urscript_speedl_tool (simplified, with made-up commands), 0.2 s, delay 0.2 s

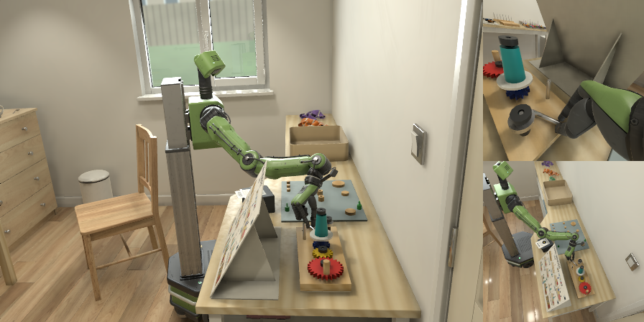R 192 689 1287, 15 93 -35, -92 0 -39, 2, tips 15 31 125, 17 52 126, 6 44 67, -10 42 59. Base. Camera 737, -2 32 95, 100 6 0

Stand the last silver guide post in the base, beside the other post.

speedl(in_tool([0.000, 0.000, 0.000, 0.00, 0.00, 0.00]), a=5)
rq_move(221)
set_thumb([0.005, 0.028, 0.001])
set_index([0.001, -0.011, -0.002])
set_middle([0.000, 0.004, -0.002])
set_ring([0.000, 0.000, 0.010])
set_base([0.000, 0.000, 0.00])
